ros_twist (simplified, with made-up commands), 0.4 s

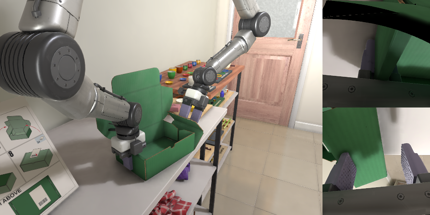R 36 -116 90, 5 51 -86, -9 -86 -51, 72. L 68 179 25, 0 0 -100, -11 -99 0, 9. Base. Camera -389 576 457, 59 -72 -37, -78 -63 -1

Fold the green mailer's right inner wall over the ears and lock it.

right_twist: {linear: {x: 0.002, y: 0.023, z: -0.003}, angular: {x: 0.07, y: -0.01, z: 0.00}}
right_gripper: {position: 0.072}
left_twist: {linear: {x: 0.000, y: 0.000, z: 0.000}, angular: {x: 0.00, y: 0.00, z: 0.00}}
left_gripper: {position: 0.007}
cmd_vel: {linear: {x: 0.000, y: 0.000}, angular: {z: 0.000}}
